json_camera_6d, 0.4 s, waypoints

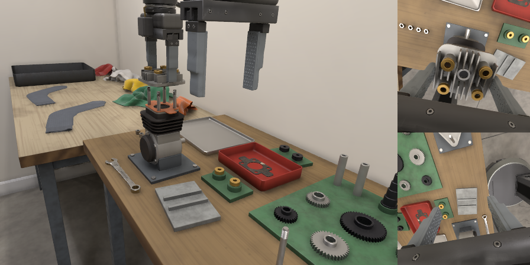R 35 -64 359, -3 93 37, -84 18 -52, 76. L -83 -134 622, -3 93 38, 55 33 -77, 86. Base. Camera 339, 3 -93 -37
{"right": {"position": [0.035, -0.064, 0.359], "rotation": [0.544, 0.328, -0.772, -0.838, 0.177, -0.516], "gripper": 0.076}, "left": {"position": [-0.083, -0.134, 0.622], "rotation": [0.837, -0.179, 0.516, 0.545, 0.334, -0.769], "gripper": 0.086}, "base": [0.000, 0.000, 0.000]}

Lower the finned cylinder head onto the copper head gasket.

{"right": {"position": [0.035, -0.064, 0.359], "rotation": [0.544, 0.328, -0.772, -0.839, 0.177, -0.515], "gripper": 0.076}, "left": {"position": [-0.084, -0.124, 0.627], "rotation": [0.834, -0.176, 0.523, 0.551, 0.323, -0.770], "gripper": 0.076}, "base": [0.000, 0.000, 0.000]}
